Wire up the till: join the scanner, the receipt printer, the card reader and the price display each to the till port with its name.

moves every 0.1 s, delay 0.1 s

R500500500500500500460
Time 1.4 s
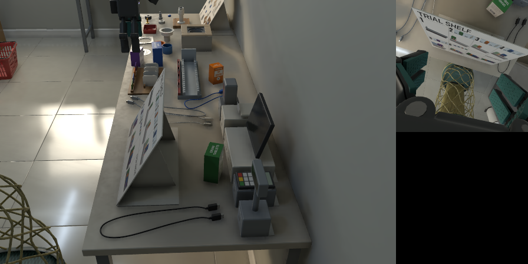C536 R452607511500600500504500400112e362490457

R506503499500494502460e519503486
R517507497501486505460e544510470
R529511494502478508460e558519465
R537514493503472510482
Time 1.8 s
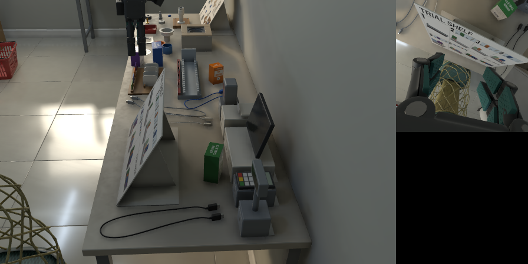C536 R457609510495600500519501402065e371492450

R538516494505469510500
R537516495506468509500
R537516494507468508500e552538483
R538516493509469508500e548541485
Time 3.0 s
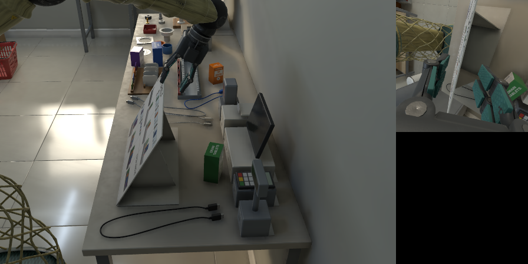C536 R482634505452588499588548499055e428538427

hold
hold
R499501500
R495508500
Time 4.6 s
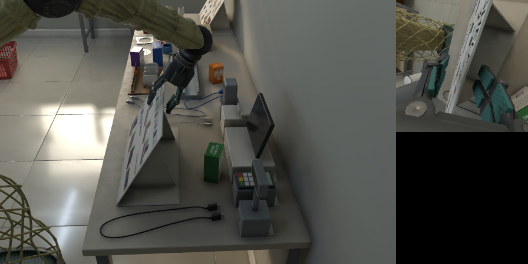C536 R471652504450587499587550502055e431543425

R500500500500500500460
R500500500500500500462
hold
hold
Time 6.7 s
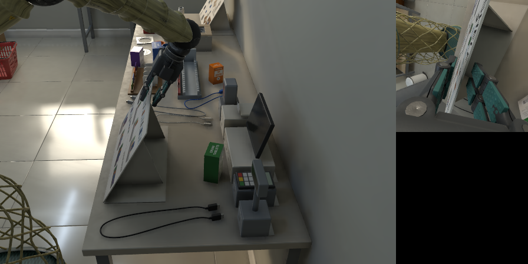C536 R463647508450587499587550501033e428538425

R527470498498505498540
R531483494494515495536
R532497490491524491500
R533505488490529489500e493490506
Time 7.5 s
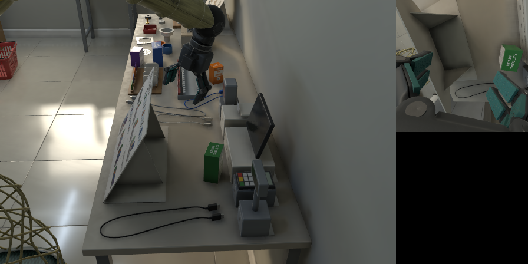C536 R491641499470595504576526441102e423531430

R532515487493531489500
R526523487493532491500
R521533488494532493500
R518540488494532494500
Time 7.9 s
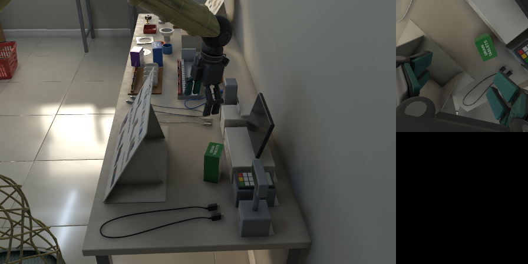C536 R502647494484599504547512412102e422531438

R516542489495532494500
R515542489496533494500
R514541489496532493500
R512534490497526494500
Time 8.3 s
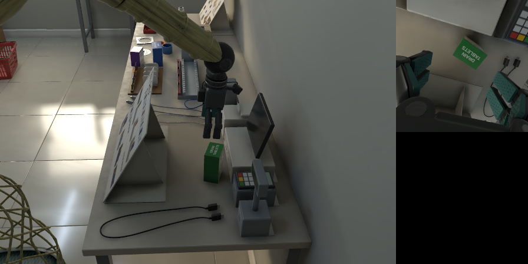C536 R510665489493600502500502400102e424537448

R509526493498519496500
R505514496499511497500
hold
R499500500
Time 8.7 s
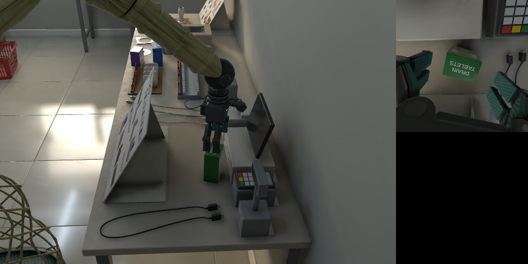C536 R514676485500600500470500405102e426543455

hold
R500502500
R500509500
R499518500
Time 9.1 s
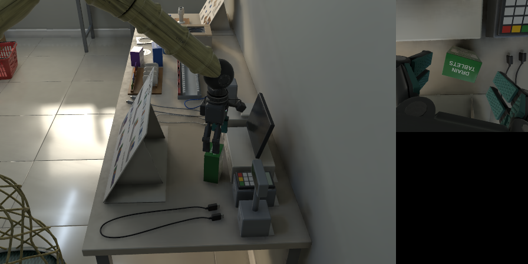C536 R514677485500600500470500405102e425542455

R499524500
R500526501
R500524501
R499519500
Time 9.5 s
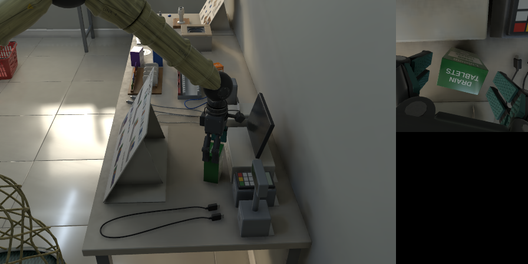C536 R514687486500600500470500404102e428548456

R499510500
hold
R500499500
R499500500500500500465
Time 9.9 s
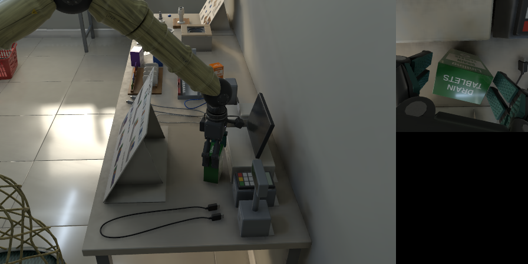C536 R514691486500600500470500404102e430552456

hold
hold
hold
hold
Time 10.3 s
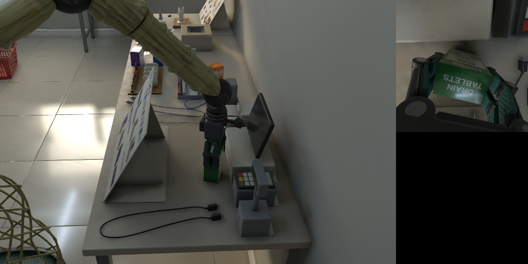C536 R514691486500600500470500404073e430552456

hold
R500500500500500500492
hold
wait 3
R500488500500499500500
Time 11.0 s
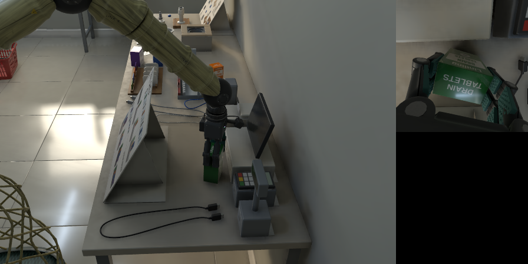C536 R514691486500600500470500404073e430552456

R500475500500497500500
R500461500500495500500
R500455500500494500500e490475488
R508455502500493500500e493481487
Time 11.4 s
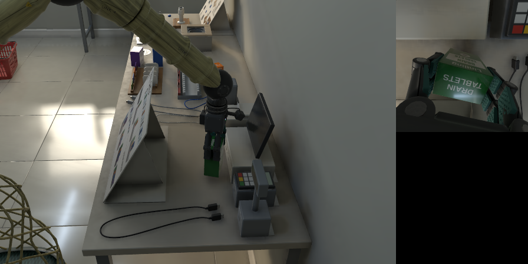C536 R514682486500600500475500403073e427546455

R518463503500491500500e499493491
R530479505500489500500
R539493507500489500500
R539502507500489500500
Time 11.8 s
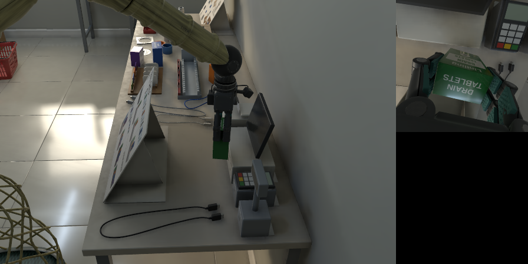C536 R521666487500600500488500401073e427543451

R533504505501491500500
R519506503501495499500
R508509502
R502511502500499499500
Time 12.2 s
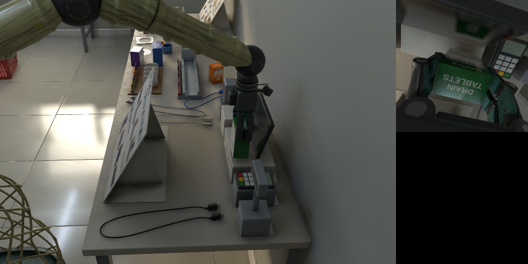C536 R535668489499600501501501400073e434557450

R501511501
R500507500
hold
hold
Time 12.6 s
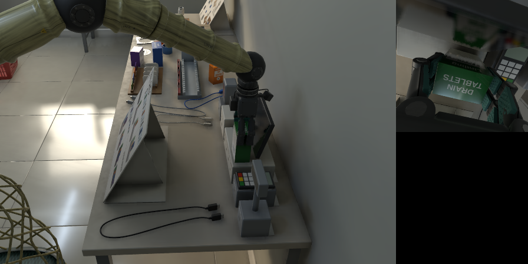C536 R536672489500600501502501400073e435560451

R499500500
hold
hold
hold
R499500500500500500525
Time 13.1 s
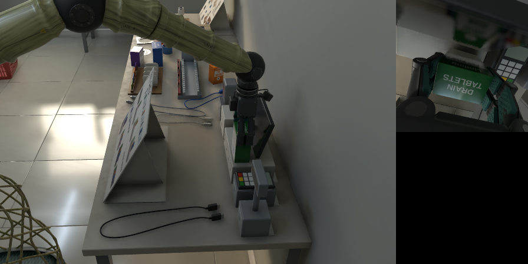C536 R536673489500600500502500400073e435560451

hold
R500500500
R500500500
hold
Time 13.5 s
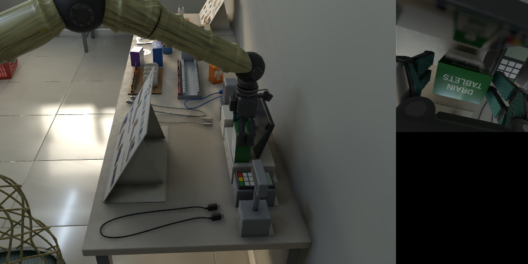C536 R536673489500600500502500400098e435560451

hold
R500492500
R500480500
R496469497500501500500
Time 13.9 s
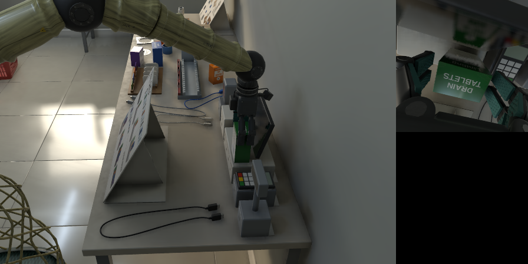C536 R536671489500600500502500400098e435559451

R490464491500504500500
R479469479500509500460
R466482466500515500460
R457491456500519500460
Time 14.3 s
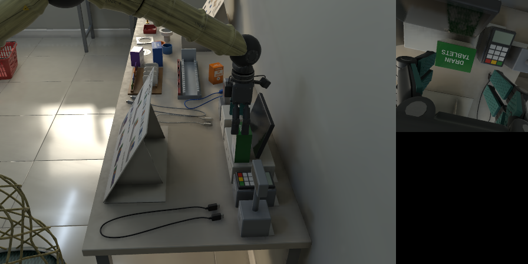C536 R529657483500600501492501400085e429546448

R453495452500521501464
R451497452500521501500
R450500454500521501500
R449504457499522501500
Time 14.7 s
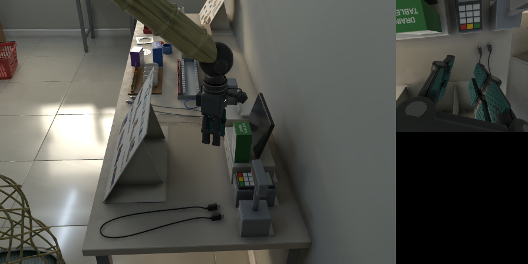C536 R508656462501600501461501408038e417525441

R447509460499522501500
R446514463500521502500
R445519466500521502500
R445522468500521501500
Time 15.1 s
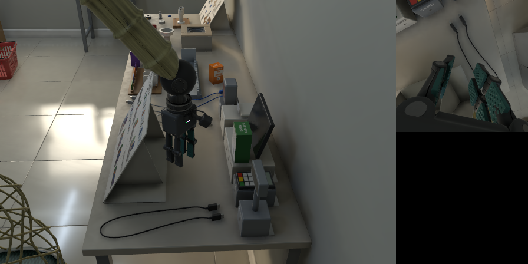C536 R484660445501600501434501425038e406513437

R444524470499521501500
R444525472499522501500
R445528475500522501500
R447533478500522501500
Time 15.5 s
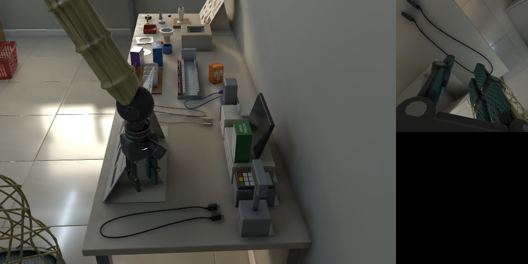C536 R463670434501600500415501447038e401508436

R449539483500522501500
R454542491499521501500
R461544499499520500500
R470539504500517500500
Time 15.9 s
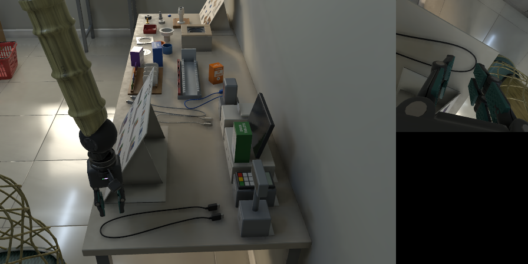C536 R438689427500600500402500482038e407513433

R478530504500512501500
R487518501500507501500
R494506501500503500500
hold
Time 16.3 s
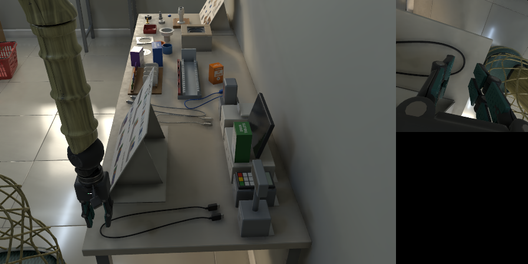C536 R430700428500600500400500498038e416522430

hold
hold
hold
hold
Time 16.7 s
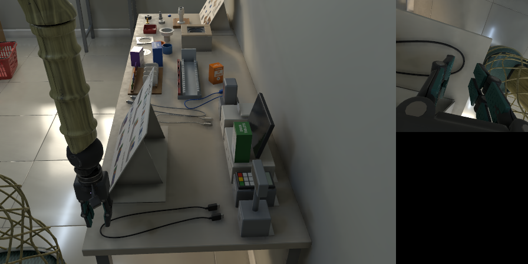C536 R430700428500600500400500498038e416522429

R501499501
hold
hold
hold
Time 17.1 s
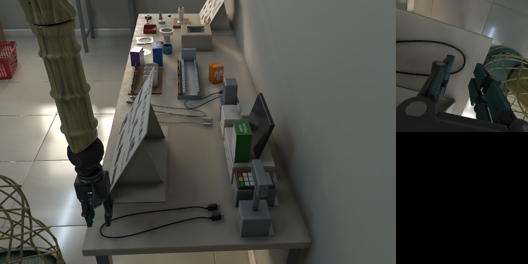C536 R430700429500600500400500498038e416522430

R500509499
R501518497
R501520497
R500516499
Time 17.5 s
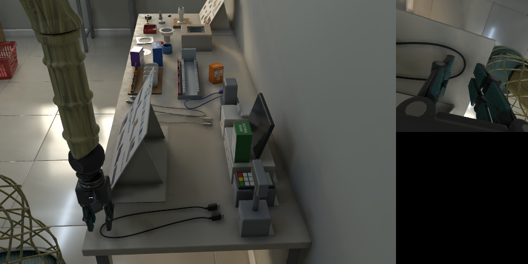C536 R431705428500600500400500498038e419526428

R499513500
R500510501
R500506500
R500504500500500500490
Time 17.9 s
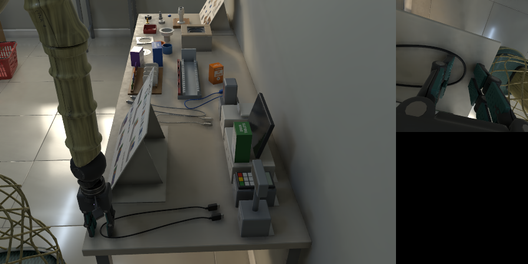C536 R430709428500600500400500498038e423531426

R500504500500500500490
R500505500501500500490
R500505500501500500472
hold
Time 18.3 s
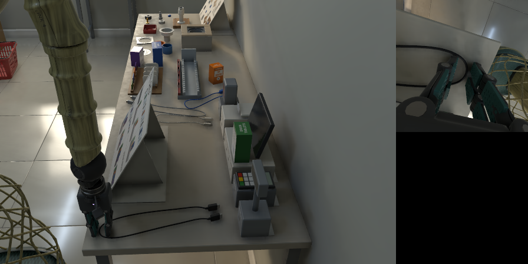C536 R430709428500600500400500498026e423531426

R501501500500500500500
hold
hold
hold
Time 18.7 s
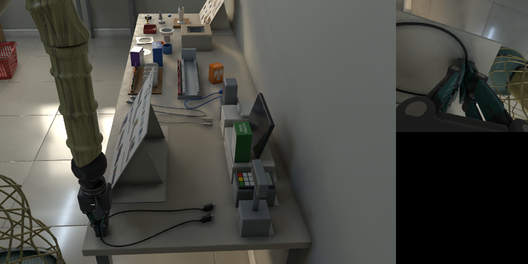C536 R431709427500600499400500498004e423531427

hold
R492498500500500501500
R483497499500500502500
R479497499500500502500
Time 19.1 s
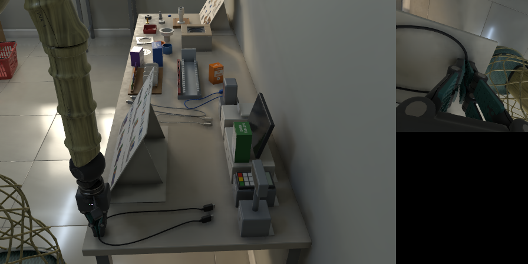C536 R428709427499600500400499498004e423531427

R477499498500500503500
R476500498500500504500
R476500498500500504500
R478500498500500503500
